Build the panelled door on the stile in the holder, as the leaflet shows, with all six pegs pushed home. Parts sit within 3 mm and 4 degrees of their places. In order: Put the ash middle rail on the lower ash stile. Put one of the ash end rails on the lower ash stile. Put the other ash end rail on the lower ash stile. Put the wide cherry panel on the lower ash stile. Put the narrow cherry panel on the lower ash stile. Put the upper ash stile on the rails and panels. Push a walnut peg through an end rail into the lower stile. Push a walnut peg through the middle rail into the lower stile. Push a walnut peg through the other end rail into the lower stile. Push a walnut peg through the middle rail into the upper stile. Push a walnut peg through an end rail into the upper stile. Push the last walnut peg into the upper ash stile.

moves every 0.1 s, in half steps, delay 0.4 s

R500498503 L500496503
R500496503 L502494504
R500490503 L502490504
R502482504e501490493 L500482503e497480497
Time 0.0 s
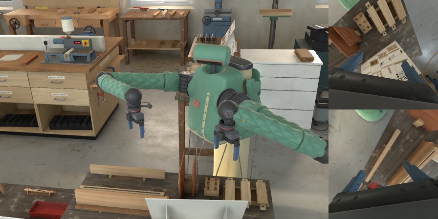C526 R455731662500600500559500419110e398696773 L564717587500600500559500419110e677718594

R502474504e501480493 L500474503e498470499
R500468503e501474493 L502468504e498462499
R500464503e501474490 L502464504e497462497
R500456503e501466490 L500454503e495454496
R500448503e502456491 L500446503e495446496
R502450504e502460491 L500450506e495450496
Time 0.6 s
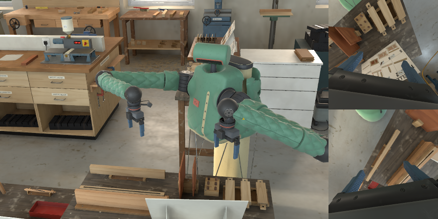C526 R455728662500600500559500419110e398691773 L564714587500600500559500419110e677714594

R502452504e502464491 L500452506e495454496
R500458503e501468490 L500456503e495456496
R500458503e501464490 L500458503e497454497
R500452503e501458490 L500450503e497448497
R500452503e502458491 L502452504e498448499
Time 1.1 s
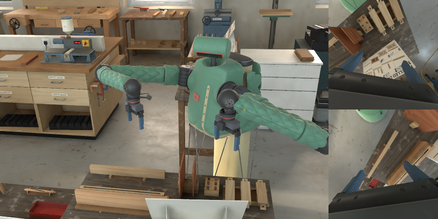C526 R455716662500600500559500419110e398680773 L564702587500600500559500419110e676703594

R500454503e502464491 L502454504e497452500
R502464504e501472490 L500464503e497460497
R500460503e501466490 L500458503e495456496
R500454503e501460490 L500452503e497450497
R502450504e502458491 L502450504e497448497
